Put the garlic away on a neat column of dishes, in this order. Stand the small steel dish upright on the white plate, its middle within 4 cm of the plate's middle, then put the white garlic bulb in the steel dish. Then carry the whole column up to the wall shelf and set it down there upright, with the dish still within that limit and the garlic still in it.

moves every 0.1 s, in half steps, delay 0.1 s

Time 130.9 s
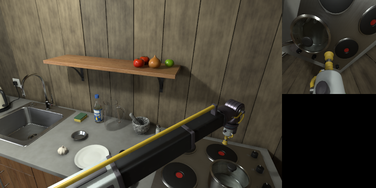C523 R606635413500600500458500591040e584591401

hold
R484500507
R462500515
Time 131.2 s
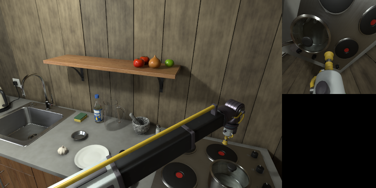C523 R606635413500600500458500591040e584591401

R431500527
R408500535
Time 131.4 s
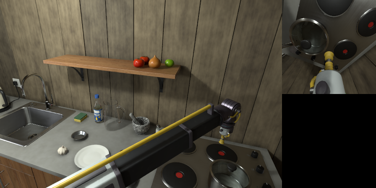C523 R601635415500600500458500591040e581591402

R397500541
R394500543
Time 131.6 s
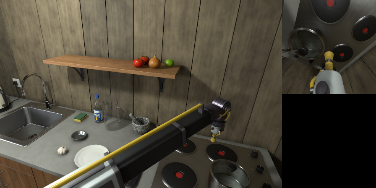C523 R590635419500600500458500591040e572592405

R391500543
R391502543
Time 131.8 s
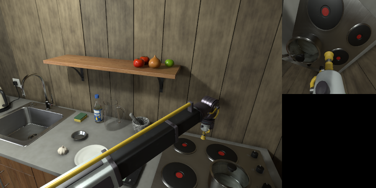C523 R579635423500600500458500591040e562592408

R395504542
R395506542
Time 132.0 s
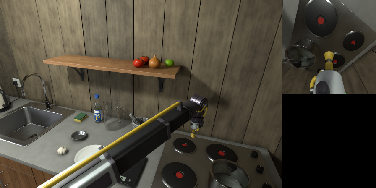C523 R568635428500600500458500591040e551592412

R395510542500504500500
R394512541500510500500
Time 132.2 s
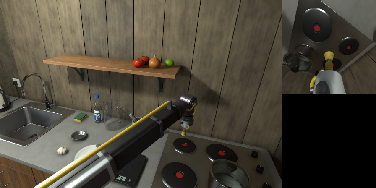C523 R557636432500600500458500591040e541593415

R392516542501512501500
R395518542501512501500
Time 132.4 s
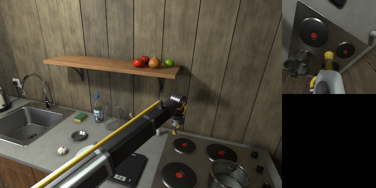C523 R546638436501600500462501593040e531594419

R395520542500512500500
R395520542500512500500
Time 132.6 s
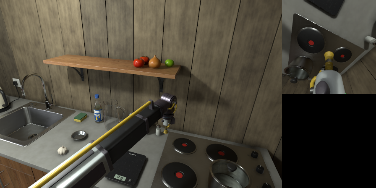C523 R535640441500600500466500594040e521596422

R395520542501512501500
R395520542501512501500
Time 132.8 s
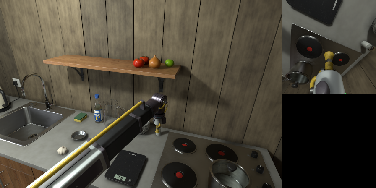C523 R524642445501600500470500595040e511598425

R397520541500510500500
R394520541500510500500
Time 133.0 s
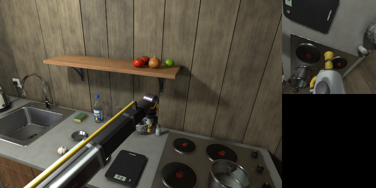C523 R513644450500600500474500597040e501600429

R397518541500512500500
R395518542501512501500
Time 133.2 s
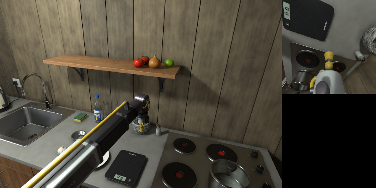C523 R503646454501600500478500597040e491602432

R394520543501512501500
R395520542501510501500
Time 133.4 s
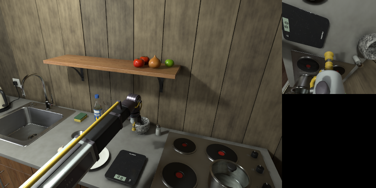C523 R491648458501600500482500598040e482603436

R394520541499510501500
R394520541499510501500
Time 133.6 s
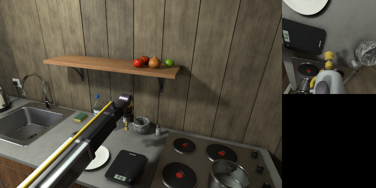C523 R481650463500600500486500599040e473605439

R395520542500512500500
R395518542501512501500
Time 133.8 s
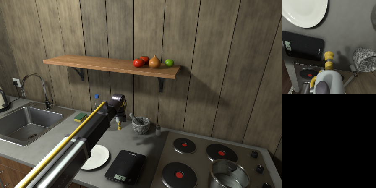C523 R470652467500600499489501599040e463607443

R395518542501512501500
R394520543501512501500
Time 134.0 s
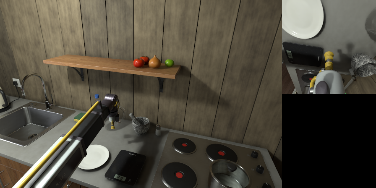C523 R459654471500600500494500600040e454609447

R395520542500510500500
R394520541500510500500
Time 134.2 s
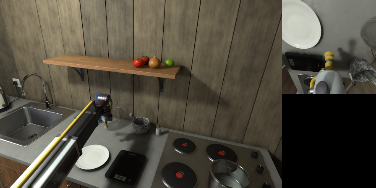C523 R448656476500600500498500600040e445610450

R394520541500512500500
R395520542501512501500
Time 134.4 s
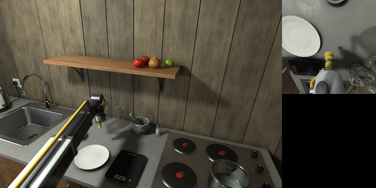C523 R437658480501600500502500600040e435612454

R402524541501512501500
R411526535501510501500
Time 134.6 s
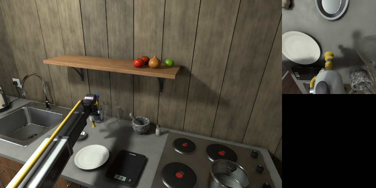C523 R426660484500600500506500600040e426614458

R421532531500508500500
R429536528
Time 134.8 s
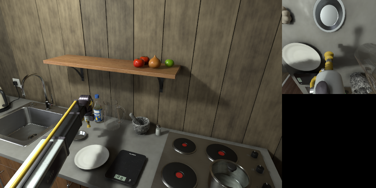C523 R417663488500600500510500600040e418616462

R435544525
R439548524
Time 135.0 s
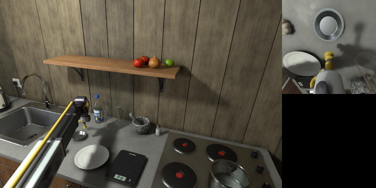C523 R410668491501600500511500599040e411619465

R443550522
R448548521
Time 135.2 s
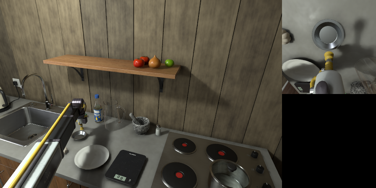C523 R403673493501600500511500599040e406624468

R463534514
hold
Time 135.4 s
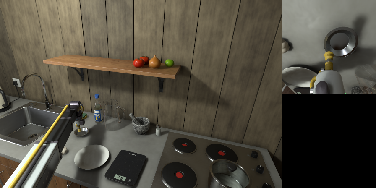C523 R398678495501600500511500599040e401628470

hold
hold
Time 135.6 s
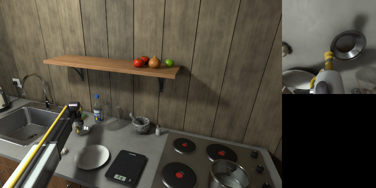C523 R397679496501600500511500599040e399630471

R500500500
R501498507
R506494525
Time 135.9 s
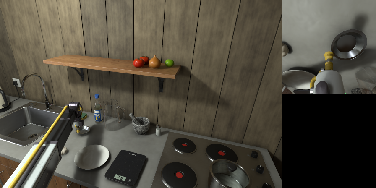C523 R397679496500600500511500599040e399630471

R511490548
R514494568
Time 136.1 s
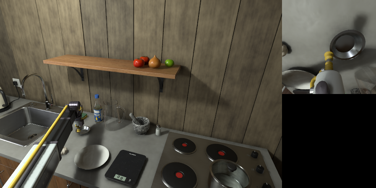C523 R398678497500600500511500599040e399630473

R514500568
R508502542
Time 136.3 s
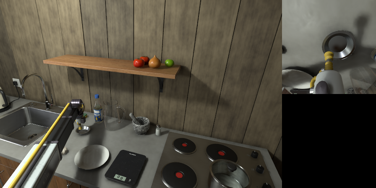C523 R399677504500600500511500599040e401629479

hold
hold
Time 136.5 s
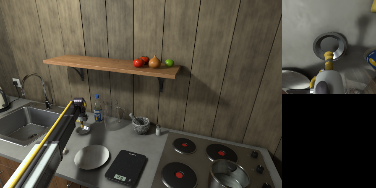C523 R400678510500600500511500599040e401629485

hold
R499520499500500500460
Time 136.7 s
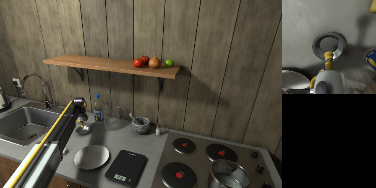C523 R400678510500600500511500599040e401629485

R499540499
R499550499
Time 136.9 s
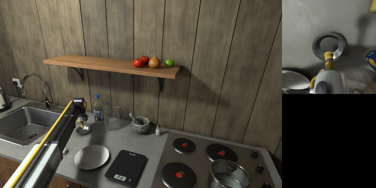C523 R400679510500600500511500599040e401630485

R500546500
R500538500
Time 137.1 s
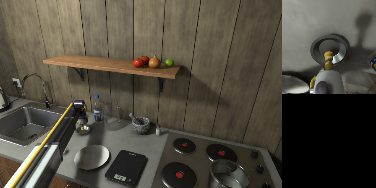C523 R400684509500600500511500599000e401635485

R500526500
R500514500
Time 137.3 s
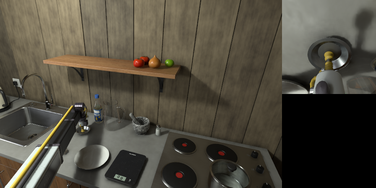C523 R400688509500600500511500599000e401638485

R500506500
hold
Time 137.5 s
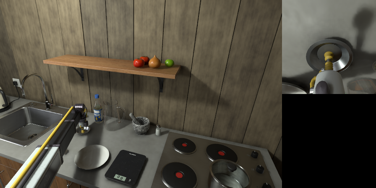C523 R400689510500600500511500599000e401639485

hold
R500500500
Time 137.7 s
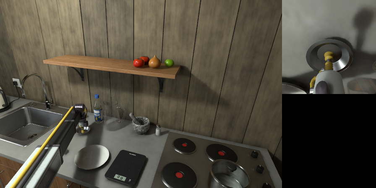C523 R400689510500600500511500599000e401640485

R500488500e500486500
R500468500e501468499
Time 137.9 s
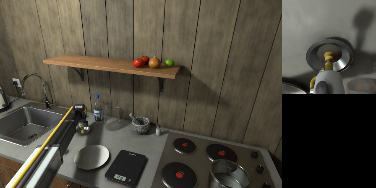C523 R400689510500600500511500599000e401640485

R500452500e500454500
R500454500e500456500
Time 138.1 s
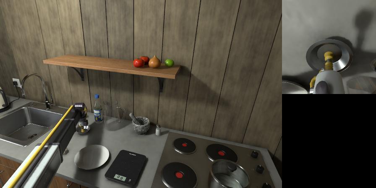C523 R400686510500600500511500599000e401636485

R500462500e501462499
R500478497
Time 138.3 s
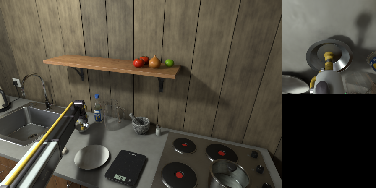C523 R400682510500600500511500599000e401632485

hold
hold
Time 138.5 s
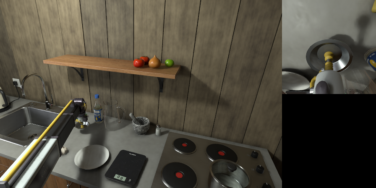C523 R400679509500600500511500599000e401629485

hold
R500498500
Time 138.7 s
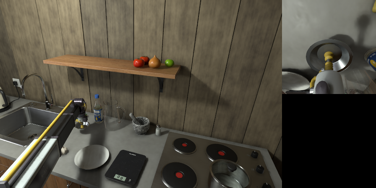C523 R400679509500600500511500599000e401629484

hold
R509498489
